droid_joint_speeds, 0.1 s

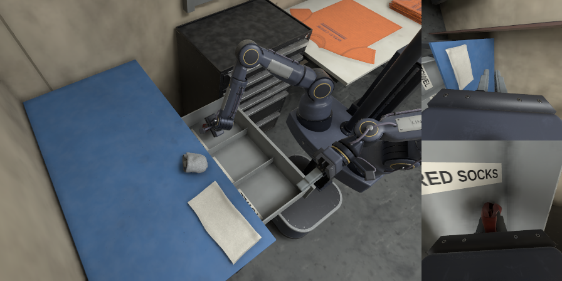R joints 31 56 8 97 -98 53 -124, 443 -469 750, 0 -57 -82, 0 -82 57, 14. L joints -45 8 -15 116 -89 35 -7, 518 109 1182, 88 0 -47, 47 -11 88, 13. Torso joints 530. Base. Camera 905 190 1836, -33 -45 -83, -83 56 2

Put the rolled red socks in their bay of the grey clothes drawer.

[-0.06, 0.05, 0.01, 0.02, 0.01, 0.04, 0.09, 0.93, 0.00, 0.00, 0.00, 0.00, 0.00, 0.00, 0.00, 0.89, 0.000, 0.000, 0.000, 0.00]
